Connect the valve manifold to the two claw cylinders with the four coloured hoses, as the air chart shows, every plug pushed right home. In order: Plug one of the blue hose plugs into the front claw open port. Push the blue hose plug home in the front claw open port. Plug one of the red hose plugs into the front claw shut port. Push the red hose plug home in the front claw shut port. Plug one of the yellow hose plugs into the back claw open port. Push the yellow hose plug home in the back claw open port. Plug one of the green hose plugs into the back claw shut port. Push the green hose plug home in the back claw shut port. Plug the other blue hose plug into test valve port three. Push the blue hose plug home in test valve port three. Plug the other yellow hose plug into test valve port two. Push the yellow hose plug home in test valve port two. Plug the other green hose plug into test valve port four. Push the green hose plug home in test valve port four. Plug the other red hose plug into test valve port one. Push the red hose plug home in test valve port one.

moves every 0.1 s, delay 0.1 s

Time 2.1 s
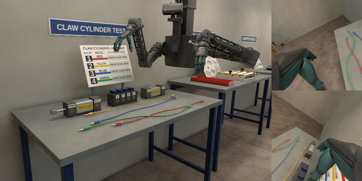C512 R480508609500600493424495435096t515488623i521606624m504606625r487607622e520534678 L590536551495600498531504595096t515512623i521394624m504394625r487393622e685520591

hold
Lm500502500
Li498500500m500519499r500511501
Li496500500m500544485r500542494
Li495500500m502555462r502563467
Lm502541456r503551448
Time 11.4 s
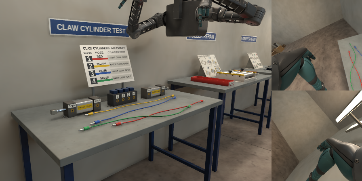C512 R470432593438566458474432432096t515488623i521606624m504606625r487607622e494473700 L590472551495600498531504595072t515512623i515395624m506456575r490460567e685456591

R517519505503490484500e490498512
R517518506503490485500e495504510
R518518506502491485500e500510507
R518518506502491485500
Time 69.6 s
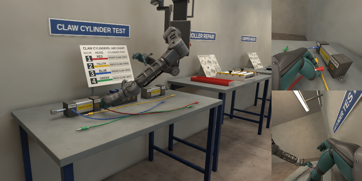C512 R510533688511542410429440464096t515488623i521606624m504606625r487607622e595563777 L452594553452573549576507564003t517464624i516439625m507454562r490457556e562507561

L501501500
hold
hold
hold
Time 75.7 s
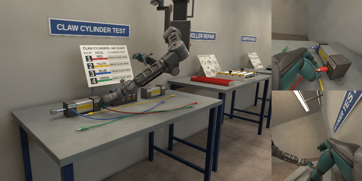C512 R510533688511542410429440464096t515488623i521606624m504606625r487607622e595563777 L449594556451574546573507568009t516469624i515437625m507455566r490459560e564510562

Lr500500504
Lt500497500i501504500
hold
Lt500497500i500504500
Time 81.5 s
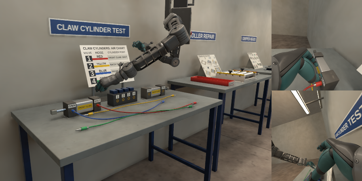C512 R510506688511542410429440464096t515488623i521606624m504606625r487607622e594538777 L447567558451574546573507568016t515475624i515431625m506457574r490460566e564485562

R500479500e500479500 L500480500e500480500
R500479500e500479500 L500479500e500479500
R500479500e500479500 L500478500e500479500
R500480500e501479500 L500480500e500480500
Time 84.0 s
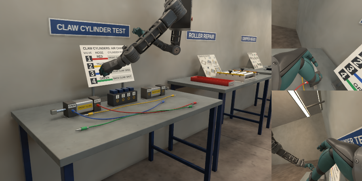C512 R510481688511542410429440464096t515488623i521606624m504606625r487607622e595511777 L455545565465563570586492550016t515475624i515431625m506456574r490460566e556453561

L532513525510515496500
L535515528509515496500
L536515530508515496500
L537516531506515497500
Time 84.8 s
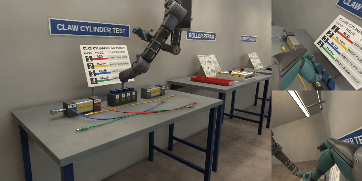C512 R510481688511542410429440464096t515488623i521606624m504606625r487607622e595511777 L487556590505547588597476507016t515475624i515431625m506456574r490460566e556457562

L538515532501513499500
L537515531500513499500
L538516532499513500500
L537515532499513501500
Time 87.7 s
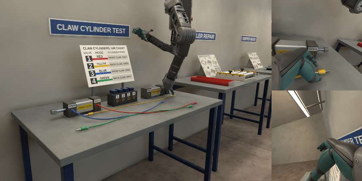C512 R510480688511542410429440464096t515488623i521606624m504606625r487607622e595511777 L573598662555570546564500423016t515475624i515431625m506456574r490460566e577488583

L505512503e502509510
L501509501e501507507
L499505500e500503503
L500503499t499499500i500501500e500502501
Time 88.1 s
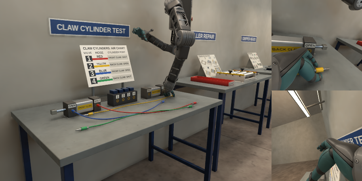C512 R510480688511542410429440464096t515488623i521606624m504606625r487607622e595511777 L574602663555569546564501423016t517475624i516432625m506456574r490460566e577491585

Lt498492498i500508498m500500498r500500499e501501501
Lt499484496i501515496m500500497r500500497
Lt500477493i502522493m500500497
L500500499t500476491i503522491m500500497r500500497
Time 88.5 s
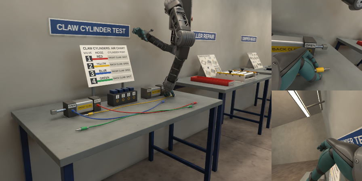C512 R510481688511542410429440464096t515488623i521606624m504606625r487607622e595511777 L574602663555569546564501423006t517469623i516439624m506456572r490460565e578491586

L500498499t501477491i504521491m500500497r500500497
Lt501476491i504522491m500500497
L500499500t501483494i501516494m500500497r500500497
Lt501492498i493506498m500500497
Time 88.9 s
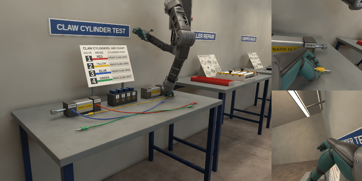C512 R510480688511542410429440464096t515488623i521606624m504606625r487607622e595511777 L574601663555570546564500423001t515465623i522442624m506456568r490459561e578490585

Lt502488496i498511496m500500497r500499497
L500500500500501500500t502490497i500509497m500500497r500499497
Li500510497
L500500500500500500500m500499498r500499498
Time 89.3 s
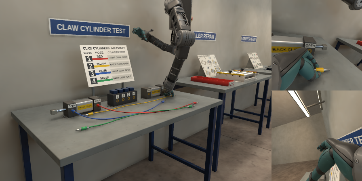C512 R510480688511542410429440464096t515488623i521606624m504606625r487607622e595511777 L574601663555570545563500422003t515466623i517441624m507456564r490459557e577490585

L500499500
L500492499503497500500
L500484498506495499500
L502478497508492499500
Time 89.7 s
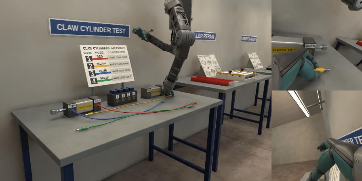C512 R510480688511542410429440464096t515488623i521606624m504606625r487607622e595511777 L574599663554568549565502424003t515466623i516441624m507455563r490458556e579489584

L502475496509489499500
L504476495510487499500t501487496i502512496r500499500
L504479494510485499500t502484495i503515494
L504482494509484500500t502481494i503518493
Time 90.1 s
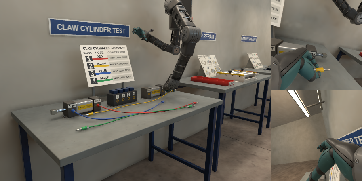C512 R510480688511542410429440464096t515488623i521606624m504606625r487607622e595511777 L575590662547561563575509435003t515466623i516441624m507455563r490457556e587484582

L505486492508484501500t503479492i504521491
L506490492508484501500t503476490i504523489
L505493492507483501500t503474489i502526488
L505495493506483501500t507474489i498524488
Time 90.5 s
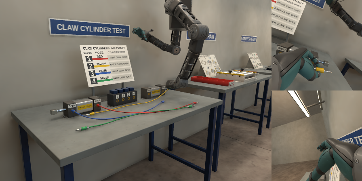C512 R510480688511542410429440464096t515488623i521606624m504606625r487607622e595511777 L576582659527551581590517459000t511464623i521442624m507455563r490457556e601481586

L505497493505483501500t510476491i501522490e526500521
L505500494504482501500t509474489i503524488
L505501495503482502500t507476491i503522491
L504503495502482502500t507478491i503520491
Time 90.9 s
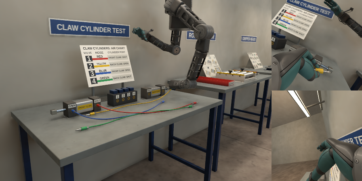C512 R510480688511542410429440464096t515488623i521606624m504606625r487607622e595511777 L577581657507546588596520482002t511465623i517442624m507455563r490457556e609481593

L504504495501482501500t506486496i502513496m500499499
L503505496501482500500t506488496i502511496
L502505497500482500500
L501506499499482500500t504488497i501512496e511504523
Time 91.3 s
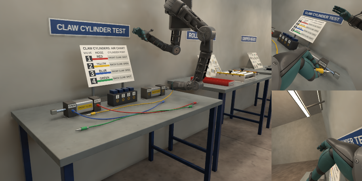C512 R510480688511542410429440464096t515488623i521606624m504606625r487607622e595511777 L577583654479544587597522512003t512466623i517441625m507454562r490457556e618483606

L502507500498482500500e508505520
L501508501497482500500e505505519
L499508501496482499500e505504519
L498507503496482498500e505503519
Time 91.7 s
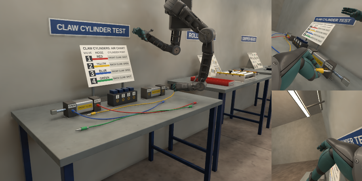C512 R510480688511542410429440464096t515488623i521606624m504606625r487607622e595511777 L577586654457547577590523536003t513466624i517441625m507454562r490457556e621485614

L499508504496482497500t502487496m500500501e505502519
L498508505495483497500e505502519
L496508506494483497500e505502520
L494507508494483496500e505501521
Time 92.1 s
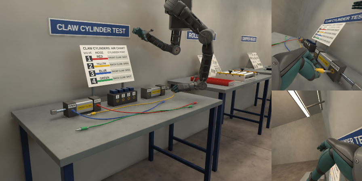C512 R510481688511542410429440464096t515488623i521606624m504606625r487607622e595511777 L576589655443553563581523554003t511466624i517441625m507454563r490457556e622486620

L493507509494484495500e504501521
L493505509494486495500e502501518
L494504509494489496500e501501514
L495503507496492497500e500502511
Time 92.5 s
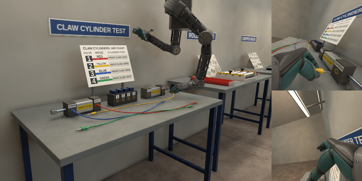C512 R510480688511542410429440464096t515488623i521606624m504606625r487607622e595511777 L572592658434562541567524571003t511466624i517441625m507454563r490457556e624487630

L496503505497494497500e500501508
L498501502498496498500e500500504
hold
hold
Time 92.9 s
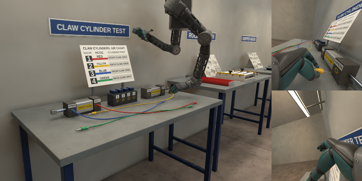C512 R510480688511542410429440464096t515488623i521606624m504606625r487607622e595511777 L571594660433566534562525575003t511466624i517441625m507454563r490457556e624487632

hold
hold
hold
hold
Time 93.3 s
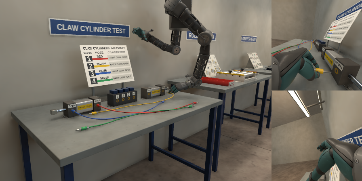C512 R510480688511542410429440464096t515488623i521606624m504606625r487607622e595511777 L571594660433566533562525575003t510466624i517441625m507454563r490457556e624487632

hold
hold
hold
hold
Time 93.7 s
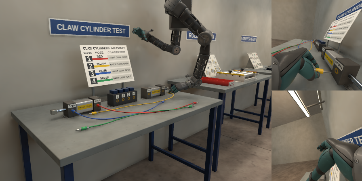C512 R510480688511542410429440464096t515488623i521606624m504606625r487607622e595511777 L571594660433566534562525575003t510466624i517441625m507454563r490457556e624487632

hold
hold
L499500504500496500500e498502505
L498499508500491500500e497505509
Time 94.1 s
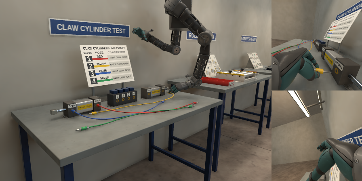C512 R510480688511542410429440464096t515488623i521606624m504606625r487607622e595511777 L571594660432566532560525576003t510466624i517441625m507454563r490457556e623487633

L497499511501489501500e496506511
L497499509501490501500t505488496i501512495e495506510
L498499505500493500500e497503506
Le499501502
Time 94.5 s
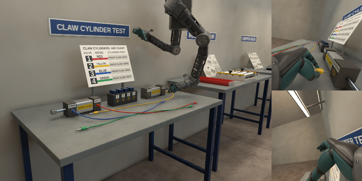C512 R510480688511542410429440464096t515488623i521606624m504606625r487607622e595511777 L569593663428565523549525584003t511466624i516442625m507454563r490457556e622489637

hold
hold
hold
hold
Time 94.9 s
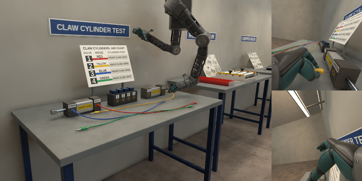C512 R510480688511542410429440464096t515488623i521606624m504606625r487607622e595511777 L569593663428566523549525584003t511466624i516442624m507454563r490457556e622489637

hold
hold
hold
hold
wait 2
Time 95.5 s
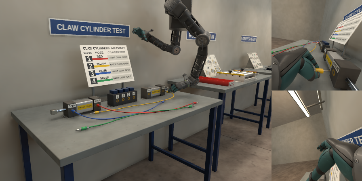C512 R510480688511542410429440464096t515488623i521606624m504606625r487607622e595511777 L569593663428566523549525584003t511466624i516442624m507454563r490457556e622489637

hold
hold
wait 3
Lt503488497
hold
